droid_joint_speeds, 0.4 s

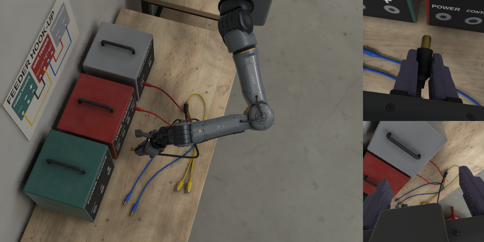R joints 149 -1 -122 85 -50 61 -120, 454 59 552, 2 13 -99, -81 -57 -9, 94. L joints -44 56 48 103 -60 -14 -127, 370 611 175, 56 0 -83, -22 -97 -14, 20. Torso joints 558. Base. Camera 203 1256 1913, 1 -41 -91, -100 -6 2

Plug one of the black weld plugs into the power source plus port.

[0.00, 0.00, 0.00, 0.00, 0.00, 0.00, 0.00, 0.00, 0.49, 0.21, -0.76, -1.01, 0.64, 0.65, -0.57, 1.00, 0.002, 0.000, 0.000, 0.000]
